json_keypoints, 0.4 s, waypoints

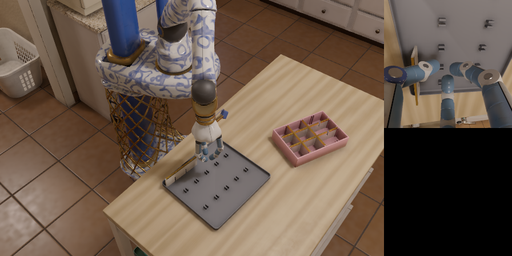R 356 -377 99, 10 -11 -99, 67 -73 15, 14, tips 0 -21 147, 10 5 147, -11 6 146. Base. Camera 641 -1093 1085, -29 61 -74, 91 40 -2
{"arm": {"points": [344.0, -363.0, 217.4, 344.9, -364.5, 96.3, 367.4, -388.9, 101.4], "thumb": [0.0, -21.2, 146.7], "index": [9.7, 5.5, 146.7], "middle": [-10.6, 5.6, 146.4]}, "base": [0.0, 0.0, 0.000]}

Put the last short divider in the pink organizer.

{"arm": {"points": [280.2, -428.9, 203.6, 264.8, -422.8, 83.5, 295.4, -436.7, 83.6], "index": [10.3, 6.3, 146.7], "middle": [-10.5, 5.5, 146.4]}, "base": [0.1, 0.1, 0.000]}
